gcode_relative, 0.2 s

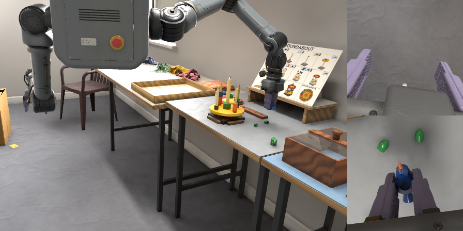R 134 -715 908, 1 -1 -100, 44 -90 1, 23. L 479 454 754, 21 11 -97, 1 -99 -11, 94. Base. Camera -1173 -177 1300, 94 -7 -32, -6 -100 4

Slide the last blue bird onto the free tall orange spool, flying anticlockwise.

T1 G91 G1 X2.6 Y6.8 Z18.0 A0.1 B0.4 C-7.8 S0.5
